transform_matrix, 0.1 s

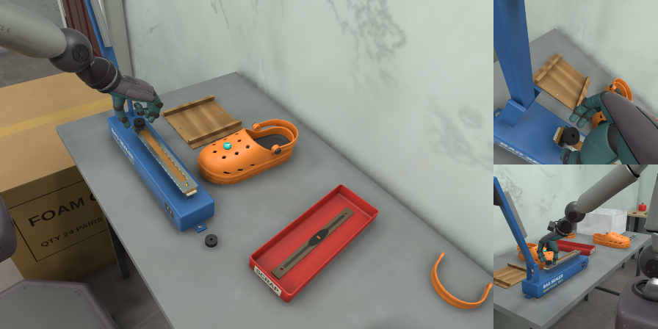R 471 2 914, 0 0 -100, 99 -11 0, 40, tips 15 20 125, 24 74 125, 6 74 126, -10 40 62, -22 39 57. Camera 144 -644 1468, 54 47 -70, 73 -68 9
matrix: 0.111 0.994 -0.001 0.471 0.994 -0.111 -0.002 0.002 -0.002 -0.001 -1.000 0.914; gripper: 0.040; thumb: 0.015 0.020 0.125; index: 0.024 0.074 0.125; middle: 0.006 0.074 0.126; ring: -0.010 0.040 0.062; little: -0.022 0.039 0.057

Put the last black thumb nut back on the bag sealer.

matrix: 0.111 0.994 -0.001 0.472 0.994 -0.111 -0.002 -0.003 -0.003 -0.001 -1.000 0.917; gripper: 0.039; index: 0.024 0.074 0.126; ring: -0.010 0.040 0.064; little: -0.021 0.039 0.059
